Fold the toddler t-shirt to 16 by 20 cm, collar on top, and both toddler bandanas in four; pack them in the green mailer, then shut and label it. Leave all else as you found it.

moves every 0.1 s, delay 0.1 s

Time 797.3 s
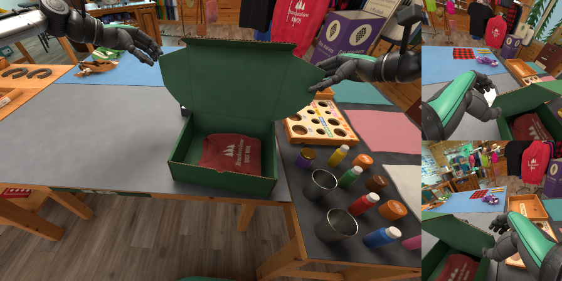C546 R572558362423562516519498598045t515517624i521577626m504577625r487578622l473580609e626539248 L462551385577562485481501402046t515485624i521423625m504423625r488422621l472421609e398526287 E506540

R500501494503501514500t501512498i500492499m500497499 L515517500498502485500t500497500m500501500e504529503
R501501495503501513500t500501500i500498500m500499500 L512515500498502487500t501488498i500507499m500503499e506528505
R500500496502501511500i500501500 L509512500498501489500t500498500i500501500m500501500e505524502
R500500497501501506500 L506507500499500493500t500502500m500500501
L502502499500500497500m500499501
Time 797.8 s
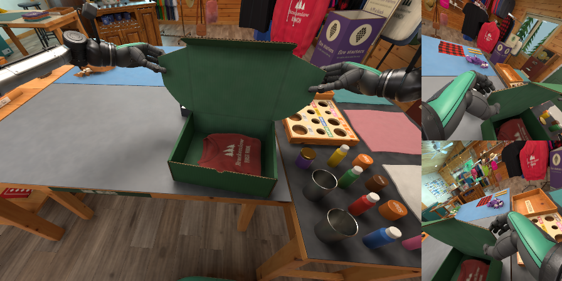C546 R572558360412543520522498598039t515520624i521573626m504575625r487575622l473577609e627541244 L469558385588543481478502402034t516477624i521428625m504427625r488425621l472423609e400538288 E506540

R500500500500500501500 L500499499
R500500500 Li500499500
hold
hold
hold
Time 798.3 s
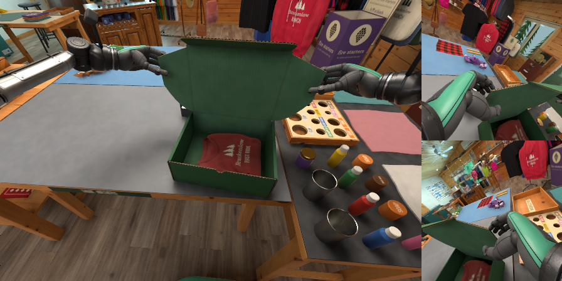C546 R572558360412542521522498598040t515519624i521574626m504575625r487575622l473577609e627542244 L469558385589542481478502402040t515481624i521426625m504426626r488425621l472423609e400538288 E506540

Rt500503500i500496500m500497500r500497500l500498500 Lt500498501i500502500m500503500r500502500l500503500
Rt500505500i500494500m500495500r500495500l500495500 Lt500496501i500505500m500505500r500504500l500505500
Rt500505500i500494500m500495500r500495500 Lt500496500m500505500r500504500l500505500
Rt500504500i500494500m500495500r500495500l500495500 Lt500495500i500505500m500506500r500504500l500505500
Rt500504500i500494500m500495500r500495500l500495500 Lt500495500i500505500m500506500r500504500l500505500
Rt500504500i500494500m500495500r500495500l500495500 Li500505500m500506500r500504500l500505500
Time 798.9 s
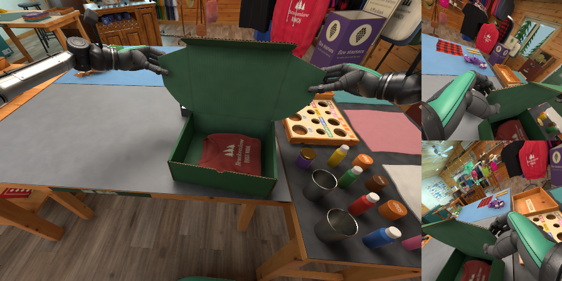C546 R572558360412542521522498598027t515525624i521566626m504568625r487568622l472571609e627542244 L469558385589542481478502402029t515476625i521432625m504433626r488430621l472430609e400538288 E506540

Rt500504500i500494500m500495500r500495500l500495500 L500500500t500495500i500505500m500506500r500504500l500505500
Rt500505500i500494500m500495500r500495500l500495500 Lt499495500i500505500m500506500r500504500l500505500
Rt500505500i500494500m500495500r500495500l500495500 Lt499495500i500505500m500506500r500504500l500505500
Rt500505500i500493500m500495500r500495500l500495500 Lt500495500i500505500m500506500r500504500l500505500
Rt500505500i500493500m500495500r500495500l500495500 Lt500495500i500505500m500506500r500504500l500505500
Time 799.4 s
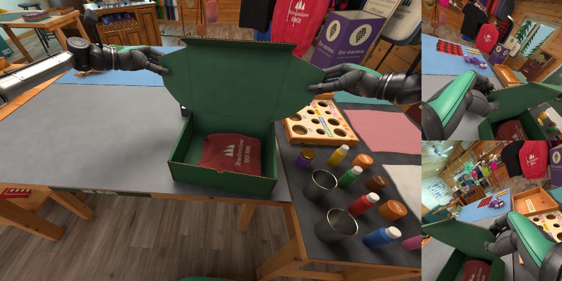C546 R572558360412542521522498598012t516532625i521557626m504560625r487560622l472563609e627542244 L469558385589542481478502402013t515468625i521439625m504442626r488436621l472438609e400538288 E506540

Rt499505500i500494499m500495500r500495500l500495500 Lt500495500i500505500m500506500r500504500l500505500
Rt499505500i500497499m500495500r500494500l500494500 Lt500494500i500505500r500504500l500505500
Rt500505500m500495500r500494500l500494500 Lt500500499i500505500r500504500l501505500
Rt501507498i499494498m500499499r500492500l500492500 Lt500497499i500502500m500502499r500506500l501506500
Rt502519492i498486495m500497497 Lt501485495i499506497m500505497r500510500l500506500
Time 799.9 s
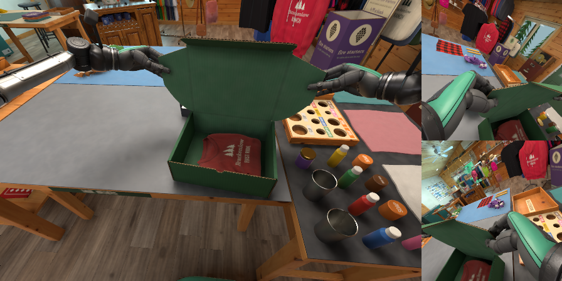C546 R572558360412542521522498598001t515537625i521553626m504553626r487552622l472554609e627542244 L469558385589542481478502402002t515464625i521447626m504448626r488442621l472445609e400538288 E506540

Rt504530485i498479491m500494496r501495498 Lt503473489i499511494m500508496r500509500
Rt504533482i498479489m500493496r502493497 Lt505466483i499515492m501511494
Rt504533483i499477489 Lr501506497
Rr501494497 Li496515493m501512494r501506497
Rr501494497 Lt502467483m500511494
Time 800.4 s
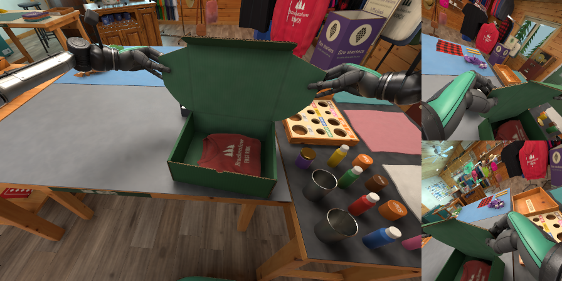C546 R572558360412542521522498598000t515539624i521551626m504551623r487549623l472549609e627542243 L469558385589542481478502402000t517462624i528450624m505450625r488450622l472451609e400538288 E506540

Rm501494498
Li492514493
hold
hold
hold
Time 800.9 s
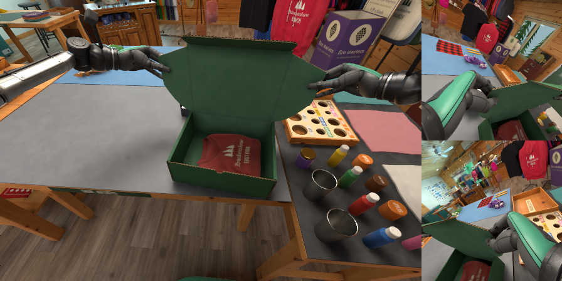C546 R572558360412542521522498598000t515539624i520551626m504551624r487549622l472549609e627542244 L469558385589542481478502402000t516461624i522449624m505449626r487450622l472451609e400538288 E506540

hold
hold
Lr501506497
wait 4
Lr502507496e502510500
L500499500e503517500
Le505520501
Lr501506497e505519500
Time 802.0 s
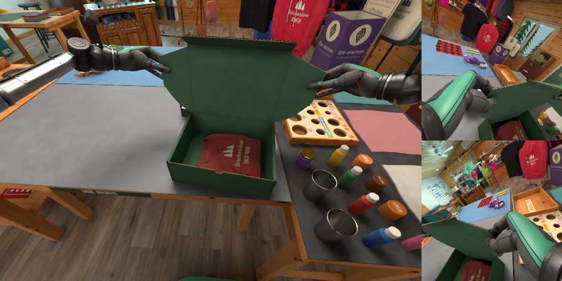C546 R572558360412542521522498598000t516539624i520551626m504551624r487549622l472549609e627542244 L469558385589542481478503402000t516461624i521449624m505449625r488450622l472451609e401544288 E506540

Le507519500
Le508519500
Le510519501
Le511519501
Rt502532483m500495497r501494497 Le512519501
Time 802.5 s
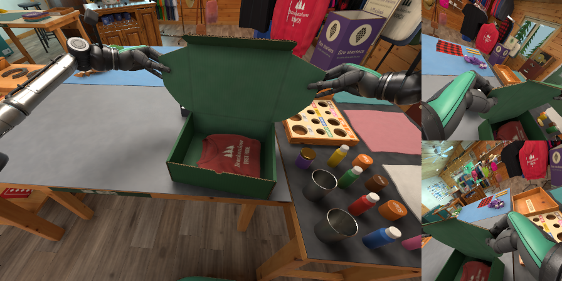C546 R572558360412542521522498598000t516539624i520551626m504551624r487549622l472549609e627542244 L469558385589542481478502402000t516461624i521449625m505449625r488450622l472451609e406554288 E506540

Le514518502
Le516518502
R500500498500502500500 L499500499500498501500e513518499
R499500496500507500500 L498500496500493501500e501519490
R499501493500512499500 L498499493500488500500
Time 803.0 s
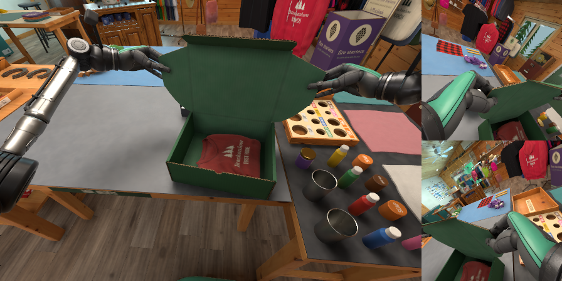C546 R572558360412542523524498597000t515539624i520551626m504551624r487548622l472549609e628541242 L469558385589542483480502402000t516461624i521449625m505449626r488450622l472451609e411563287 E506540

R498501492500513500500 L498499492500487500500
R498501492499513500500 L499499492499487500500
R497501493499512501500t502532484r502493496 L499500493499487500500
R496501492499512501500 L500500492499488499500
R496501492500512501500 L500500492500488499500
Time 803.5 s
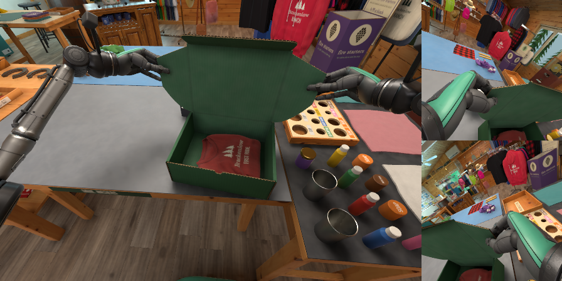C546 R571558357419542541544498590000t515539624i520551626m504551624r487549622l472549609e630536236 L469558382591542503502502400000t515461624i521449624m505449626r488449622l472451609e403567278 E506540

R495502491499514500500 L501500490500486500500t503468484i499514493r501508496l501501500
R493502491499517500500 L502501488499483500500
R492501490500518501500 L503500486499483499500
R491501491501517501500i498479490 L505500486499484499500
R491501493500515501500 L506500487500485499500
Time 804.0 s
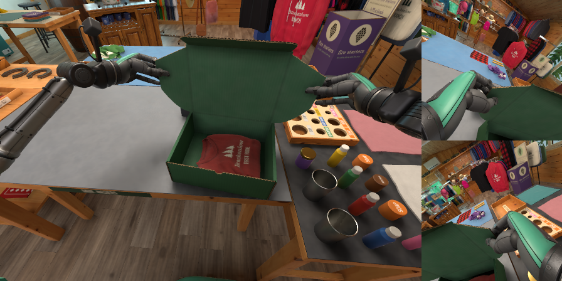C546 R569558353434542563568497573000t514539624i521550626m504551624r486551623l472549609e630538235 L469558377586542529530502405000t516461624i527450624m505449626r488448622l473451609e396568269 E506540

R490501496500513501500 L508501487500484499500i492513493r501509495l501501499
R489501498499512501500 L509501487499485499500
R489501499499511501500 L510500487499485499500i492515492
R491501500500508501500 L508500491500489499500e511513499
R494501501500503501500 L506500496e506506500
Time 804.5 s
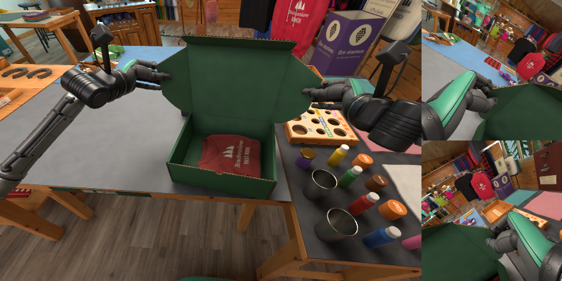C546 R566558352448541575581497558000t515539624i522551626m504551624r487550622l472549609e628542240 L471558371577541549553502415000t515461624i522448624m505449625r487450621l473452608e400576265 E506540

Li498515492
hold
hold
hold
R494501497498503501500 L503500496497498500500
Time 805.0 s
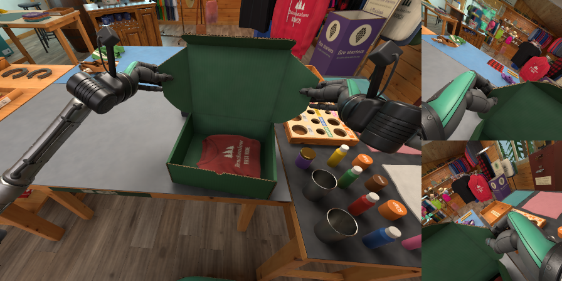C546 R565558352448541575582498557000t515539624i522551626m504551624r487550622l472549609e628543241 L471558371576541550554502416000t516461624i522448624m505449625r487450621l473452608e400576265 E506540

R490500493497506501500 L504500493496496500500
R487500492497507501500 L506500491497495500500
R487500494498506501500 L508500491498495500500
R487500495499506501500 L510500491499494500500
R486500496500506500500 L511500492499494500500
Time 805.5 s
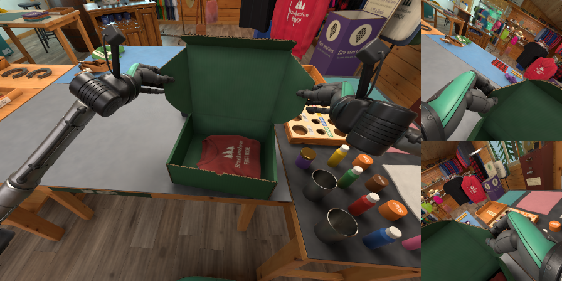C546 R562558349456543579588500548000t515539624i522551626m504551624r487549622l472549609e625546246 L474558367572543555561500421000t516461624i522448624m505449625r487451620l473452608e403578266 E506540

R484500496500506500500 L512500492499494500500
R484500497500506500500 L513500492499494500500
R484500498500506500500 L514500493500494500500
R484500499499505500500 L515500494500494499500
R484500500499505500500i497478490m501496499 L515501494499495499500
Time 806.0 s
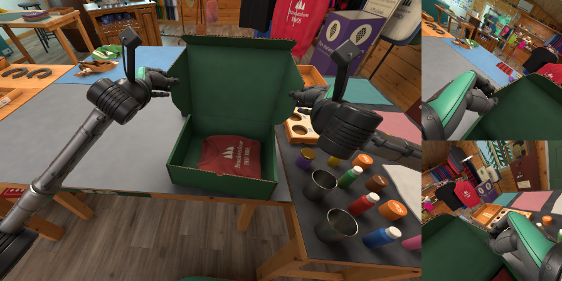C546 R556558348466543584593500537000t516539624i522552626m504550623r487547621l472549609e620551256 L478558364564542564571501429000t516461624i522447624m505449625r488453619l473452608e410583268 E506540

R485501501499504500500 L515501495499496499500i497517492m500513493r501503499
R485501501500503501500e488504517 L514501496499498500500
R487501501500501501500t501531484m500494497 L514500497499499499500
R489501502
Lt498468484i493519491r500501499
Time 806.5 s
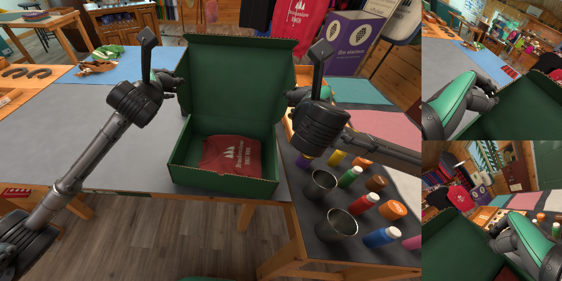C546 R553557348475543587596499528000t516539624i521554627m504552625r488546621l472549609e614553263 L481557363558543569577500436000t519461624i526447625m507448626r488454620l473452608e416585271 E506540

R492501500499496501500
R492501500
Rt500531485r501497498 Lt499469484i497519491m498516491
hold
R497501500499493501500t499516494i499487496m500496498r501498499 L504502500500507499500t500484494i499510496m499508496r500501500
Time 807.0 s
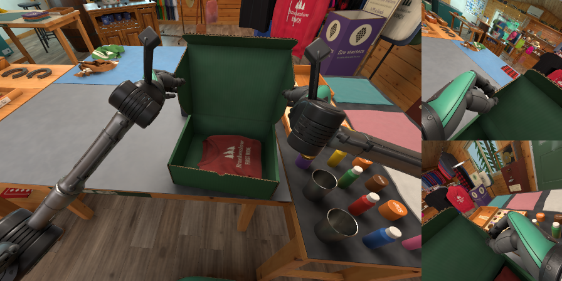C546 R552557349475543587596499528000t516539624i521554627m504552625r488547621l472549609e614554264 L481557363558543569577501436000t515460624i521446625m504447626r488453619l473452608e416585271 E506540

R503502500499488501500t500500499i500501500m500499500r500499500 L499502502499511500500t502500500i501500500m503501500r500501500e482493494
R508502500500484501500t500499500m500501500r500501500l500501500 L494502504499515500500t502501500i501500500m503499500r500499500l500499500
R512502500500483501500t500499500i500501500m500502500r500502500l500502500 L491502506499516499500t501501500i501499500m502498500r500498500l500498500
R514502501500484501500t500499500i500501500m500503500r500503500l500503500 L489502507500516499500t500501500i500499500m501497500r500497500l500497500
R514501501500485500500t500498500i500502500m500503500r500503500l500504500 L489501507500515500500t499502499i500498499m501497500r500496500l500496500
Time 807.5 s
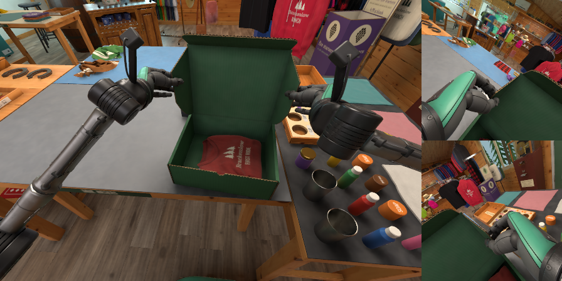C546 R557558349455542579587500550005t517536624i521557627m504554625r488549621l472552609e623548250 L478558365573542554560500420005t518464624i522443625m507444626r488450620l473450608e406580267 E506540

R514500501500486500500t499492500i500513500m500509500r500511500l500510500 L489500507500515501500t498508500i500492500m500490500r500488501l499487501
R513499502499486499500t499487500i499517498m500514500r500516501l500518500 L490499507499515501500t498513500i500484499m499486499r500484501l498480501
R512498503499485499500t499483500i499519496m500517500r500519501l500520500 L490499508499515501500t498517500i500478499m498483499r500480502l499481501
R512498504499484499500t499482500i500515498m500517501r500518501l499516501 L490498509499515501500t499518500i499474498m498484500r500480501l500481500
R512498504499484499500m500513501l500515500 L490497509499515502500t499512500i499488500m498488500r500484501l501487500
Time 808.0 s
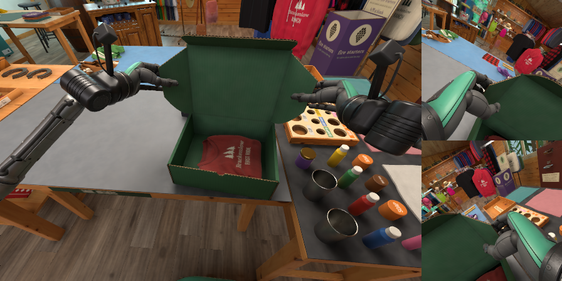C546 R562558349439544566573500568043t516518624i520578624m504573625r488571622l472574610e629540237 L474558368583544536540500408044t515481624i522419624m506425625r488428622l472426610e396571265 E506540

R512497503499485499500t500494500i501503501r500511500l501510499 L490497508500515502500i499499501l501490499e486476505
R512496502498486499500i500500501 L489497506500514502500t500502500
R513496500498488499500 L487496504499512501500m499499500
R516492498499491499500 L486493502499510501500
R518490496500493498500 L483490502500508502500i500501500
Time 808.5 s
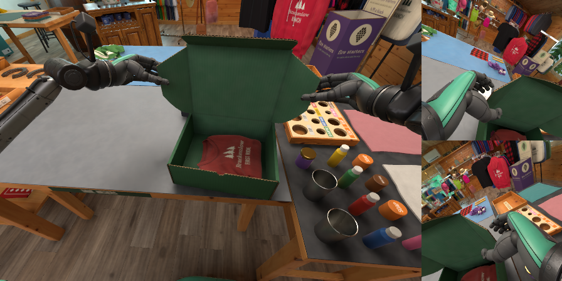C546 R568556349426547549556500583054t515512624i521581626m504581626r488582622l473584609e631535231 L468556370587546516518500402054t515488624i521418625m504419625r488418622l473416609e391562267 E506540

R518488495499493498500 L481488501500507502500
R517488494499493498500 L481487501500506502500
R515489495499493498500 L484489501499506502500
R512492496499493498500 L489491501499507502500
R507494499499493498500 L494495502500508503500
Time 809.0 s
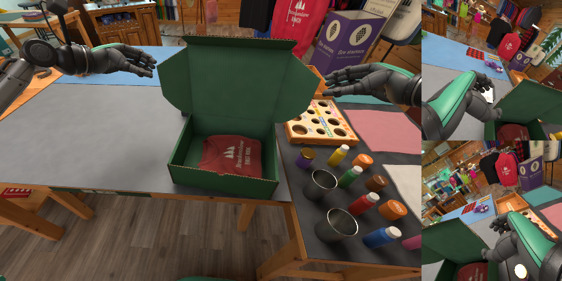C546 R576551346423550540546500589054t515512624i521581626m504581626r488582622l473584609e631532226 L460550370587549506507500400054t515488624i521419625m504419625r488418622l473416609e391559269 E506540

R503497502499492497500 L499497504501508504500
R501499507499491496500 L501499508500508505500
R501500511498491495500 L503501512500509505500
R501500515498491495500 L503500515501509505500
R501500517499491495500 L505501517501509505500
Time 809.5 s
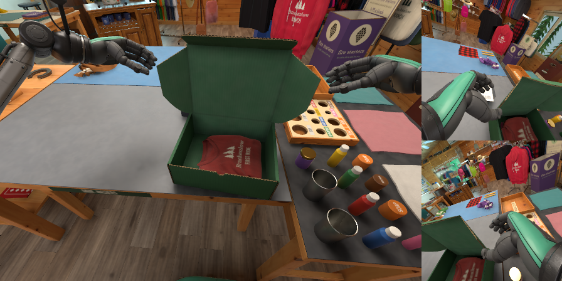C546 R577550350421556527532500595054t515512624i521581626m504581626r488582622l473584609e631534232 L460550374583556493491501400054t515488624i521419625m504419625r488418622l473416609e397558278 E506540

R501500519499491495500 L505500518501508505500
R502501519499491495500 L506500518500508505500
R501501518499491495500e493502526 L506500516501508505500
R501500516499492495500e492501525 L506500515501509505500
R500499514499493495500 L507501512501508505500
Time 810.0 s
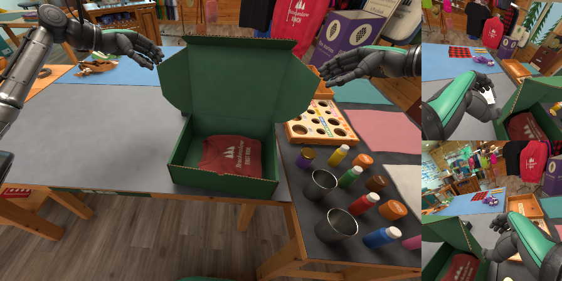C546 R577551358423563513516500599054t515512624i521581626m504581626r488582622l473584609e627537246 L463551382576563481476500403054t515488624i521419625m504419625r488418622l473416609e408553290 E506540

R499501512499494496500 L507499510501506504500
R497501511500496497500 L508501508501504504500
R495500510500497497500 L509500507501503503500
R493500510500497496500 L511500506501503503500
R491501510500496496500 L512500506501503503500
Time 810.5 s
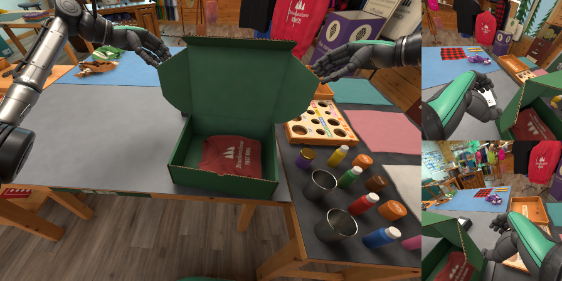C546 R575552364427568506507500600054t515512624i521581626m504581626r488582622l473584609e623538255 L467552387569568476467500406054t515488624i521419625m504419625r488418622l473416609e415548296 E506540

R489500510500496497500 L513500505501503503500
R489500509500497497500 L514501504501504503500
R491500507500498497500 L511501503501503503500
R495500503
hold
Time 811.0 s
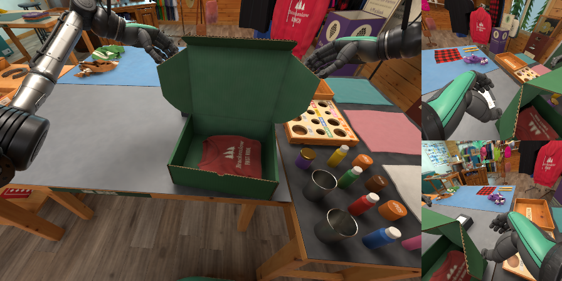C546 R571552368430571502503500600054t515512624i521581626m504581626r488582622l473584609e620538261 L472552388565571474463500407054t515488624i521419625m504419625r488418622l473416609e420545299 E506540

R500500499500500500500 L500499499
hold
R498500499 L502500498
R486501497500498500500 L509502490
R475503494500497500500 L516503481500501500500
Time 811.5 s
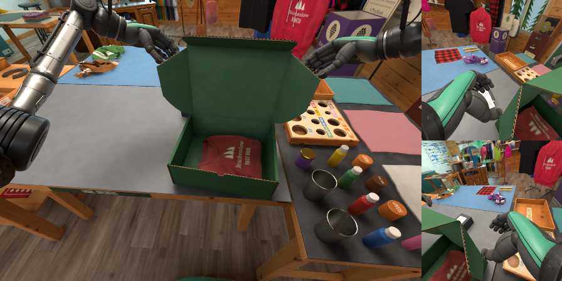C546 R570552367430571502502500600054t515512624i521581626m504581626r488582622l473584609e620538261 L473552387565571474463500407054t515488624i521419625m504419625r488418622l473416609e419547299 E506540

R475502492500496500500 L515502480500502500500
R484501492500496500500 L510500486500504499500
R489500493500495501500 L508499490500505499500
R489500494500495501500 L509500491500505500500
R489500495500495500500 L509500492500505500500
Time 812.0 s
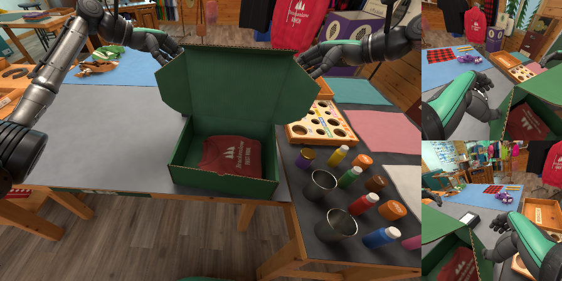C546 R561553364429571496495500600054t515512624i521581626m504581626r488582622l473584609e619539262 L479553380564571470458500409054t514488624i521419625m504419625r488418622l473416609e417551297 E506540

R488499496500495500500 L509500492500505500500
R487499497500495500500 L510500492500504500500
R487499498500496500500 L511500493500504500500
R488500499500496500500 L512500494500504500500
R488500499500496500500 L512499495500505500500t502500500
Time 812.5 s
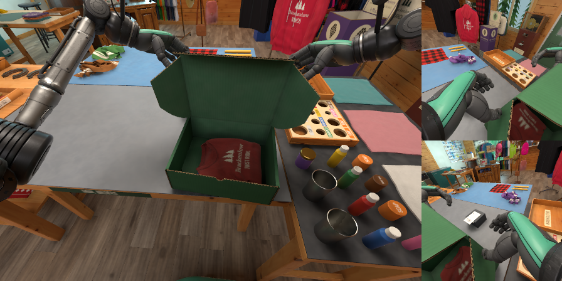C546 R555553362430571491487500599054t514512624i521581626m504581626r488582622l473584609e617540264 L484553376561571465451500413054t514488624i521419625m504419625r488418622l473416609e419552297 E506540

R487500500500495500500e495498508 L512499495500505500500t502500501
R488499501500496500500 L512499496500504500500e505496504
R492499501 L508500498500502500500
R495500500500499500500 Lt504497500
Rt506506501 Lt506495500
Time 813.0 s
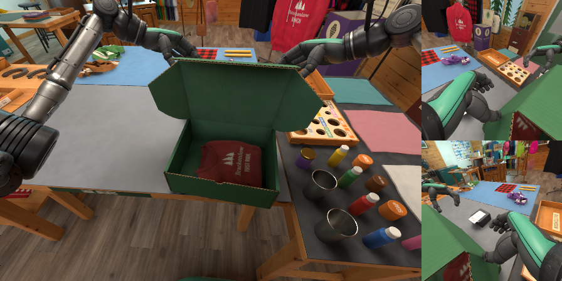C546 R551553362431571486480500598059t511508624i521581626m504581626r488582622l473584609e615539267 L488553375559571461445500416059t511492625i521419625m504419625r488418622l473416609e422550299 E506540

R498501500t507507501 Lt507494500
Rt507508501 Lt508492500
Rt508509501 Lt508491500
Rt509509500 Lt509490500
R500498501499503501500t509510500 L501498501499498499500
R504493503498505502500t510510500 L497493504497495499500t510490500
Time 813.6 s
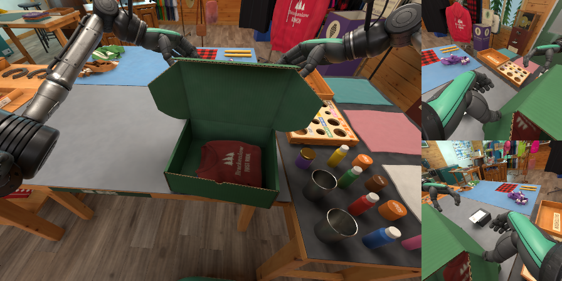C546 R551553362431571486480501598056t511510624i521581626m504581626r488582622l473584609e615539267 L488553375559571461445499416057t512490624i521419625m504419625r488418622l473416609e422550299 E506540

R509488504496508503500 L494487507495493499500t510490500
R513484504495509504500t510508500 L490484509494491499500t510491500
R516481504494510504500 L488481509493489498500
R518479504493511504500t505503499 L485480510492488498500
R519480503492512504500t496495500 L484480509491488499500t497504500
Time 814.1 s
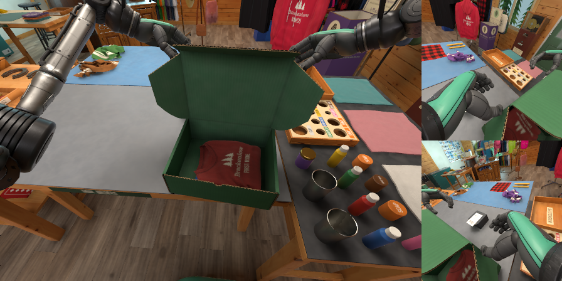C546 R557546364426566489493508599047t522519625i521581626m504581626r488582622l473584609e616536266 L484546379565566463456492410047t522481624i521419625m504419625r488418622l473416609e421545300 E506540

R518481502491513505500t494493500 L485482508490488499500t494506500
R514485501491513505500t494494500 L487484506490487499500t494506500
R510488500491514505500 L489488504490486499500t496504500
R505492498490514505500 L491492501489486499500
R502494496490514505500 L492495498489486498500
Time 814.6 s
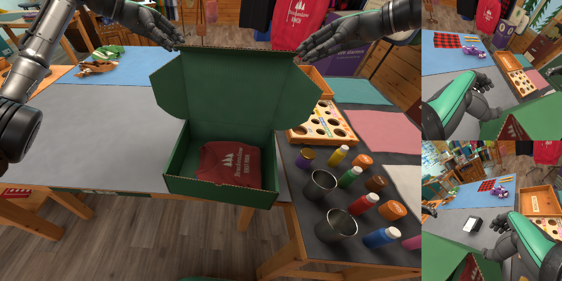C546 R563538365419558498514523596054t515513624i521581626m504581626r488582622l473584609e618532264 L477538382574559468477477405053t516487624i521419625m504419625r488418622l473416609e418541300 E506540

R500496494490514505500 L493496495488486498500
R500497492490515506500 L493497493488485498500
R500496489490515506500 L493496490488485498500
R499497486490515506500 L493497487488485499500
R498497483489515506500 L494497485488485499500
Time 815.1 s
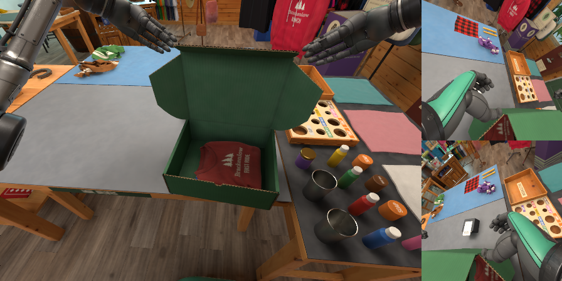C546 R564536362414550510534542584054t515512624i521581626m504581626r488582622l473584609e622531259 L474536379584550477500458409054t515487624i521419625m504419625r488418622l473416609e411543295 E506540

R498498481489514506500e508493485 L495497483488486498500e481501488
R499497480490514505500 L495498481489486498500
R499497478490514505500 L494498478489486498500
R498498476490513505500 L494498477489487499500
R497499475491513505500 L495498476489487499500
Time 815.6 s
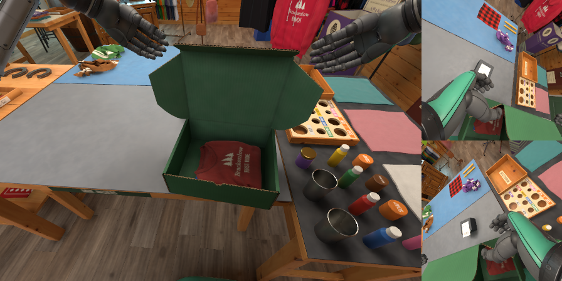C546 R563534352414545523548559564054t515512624i521581626m504581626r488582622l473584609e626528251 L471534370589544490521441422054t515487624i521419625m504419625r488418622l473416609e402544289 E506540

R497499475491512505500 L496499475490488499500
R497499476492511505500 L497499475491489498500
R498499477492510505500 L497500476491490498500
R497499477493509504500 L497499477492491499500
R498499479494508503500 L497500478493492499500
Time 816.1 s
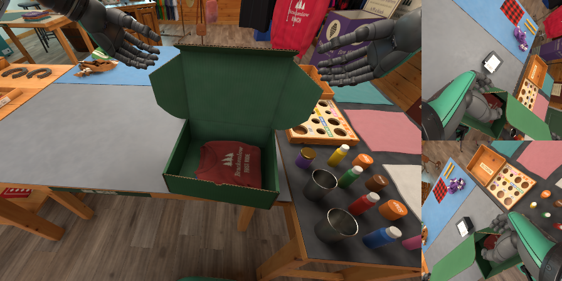C546 R561534340416541536554573543054t515512624i521581626m504581626r488582622l473584609e628527243 L469534358591541503534428440054t515487624i521419625m504419625r488418622l473416609e395544282 E506540

R498499481495507503500 L498499480494493499500
R498500486496505502500 L499500485495495500500
R499500493
L500500499499500500500
hold
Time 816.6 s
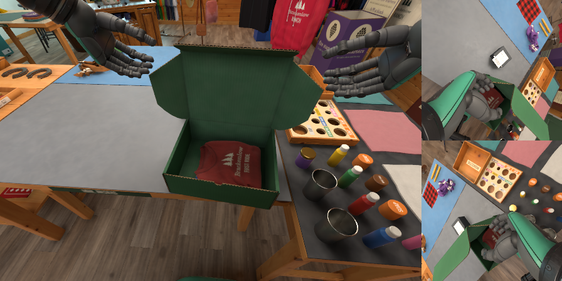C546 R561534334418541540555576535054t515512624i521581626m504581626r488582622l473584609e629527240 L469534352591541507538424448054t515487624i521419625m504419625r488418622l473416609e392543279 E506540

hold
Li500499500
Lt515495501i501489500m500496501r499499500
Lt542471493i502471495m500480502r499488500l499497500
Lt553448478i505450481m500455496r498472498l495488497
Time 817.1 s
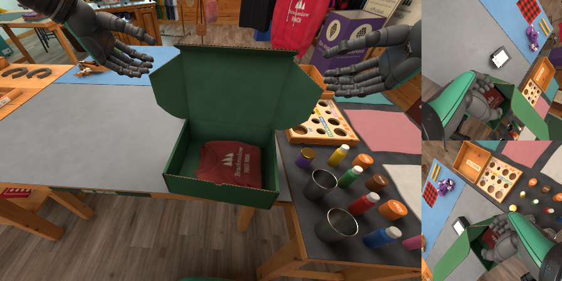C546 R561534334418541540555576535054t515512624i521581626m504581626r488582622l473584609e629527240 L469534352591541507538424448056t524485625i521412625m504416626r487417622l473416609e392543279 E506540

Lt536432461i505453475m500441481r497456489l491473487
Lt503435455i503473482m501452476r496452477l490470482
Lt486458470i501491491r497472484l493476481
Lt488482487i501495494m500490490l496487488
Lt490494499r499494493l498494493
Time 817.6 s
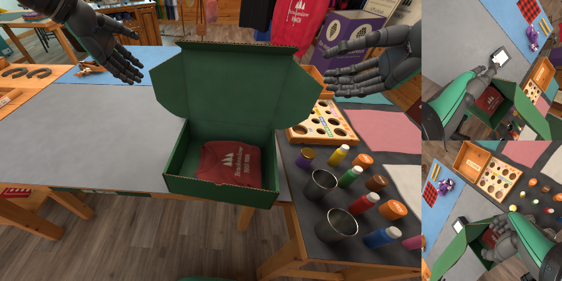C546 R561534334418541540555576535054t515512624i521581626m504581626r488582622l473584609e629527240 L469534352591541507538424448030t561399575i526360600m504348604r483361603l461379588e392543279 E506540

L500500499m500499498
Rt516508501i501510499m500505501r500501500 Lt495498499
Rt541528494i502529494m500518501r499512500l499503500 Lt500500499
Rt552551478i504547483m500543497r498526498l495512497 Lt499499499
Rt536566461i505548475m500556484r496545488l491526487
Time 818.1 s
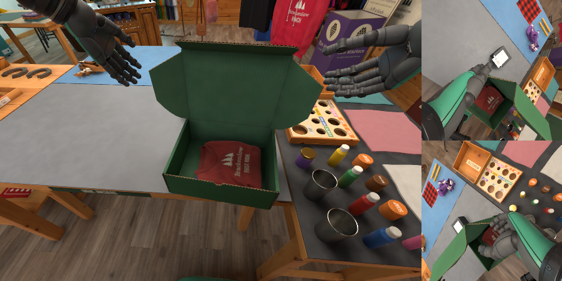C546 R561534334418541540555576535054t545528623i522601623m504593627r487589622l472586609e629527240 L469534352591541507538424448030t556397574i527357597m504347602r482355597l460377585e392543279 E506540

Rt497568454i503528483m500546480r496548478l490530482 Lt499499500
Rt485544468r497533480l493525481
Rt490518485i501506494m501510491l496512489
Rt494505498i501504495m501507493r500506494l498506494 Lt501501500
R500500500r500503497 L500500501
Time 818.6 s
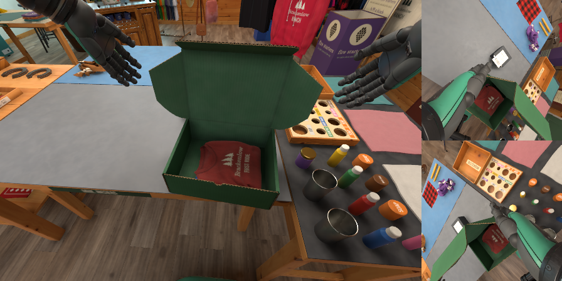C546 R561534334418541540555576535028t559602574i526641600m504649606r482643600l461621587e629527240 L469534352591541507538424448029t556396574i527357597m504347602r482355597l460377585e392543279 E506540

R500505505i500501498m500503497 L501505506t499500500
R500510511t498501500 L503510511t499500500
R498513514 L504513513
R498512514 L505511512
R497510511 L506510509
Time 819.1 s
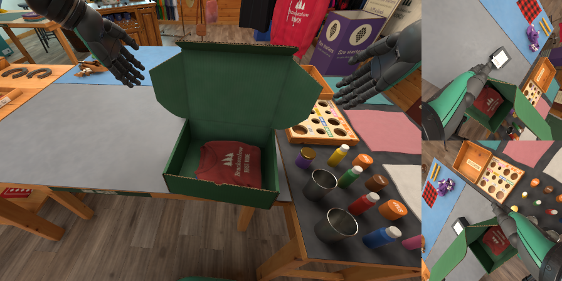C546 R560538339418541539555576535029t556604574i527643597m505653602r483645598l460623585e628528243 L470538356591541506538424448029t555396574i527357597m504347602r482355597l460377585e394545281 E506540

R496508509t501500500 L507508506
R495506506 L508506504
R494505504 L508504502
R491503503t499500500 L510503500
R489502502e498498506 L511502498
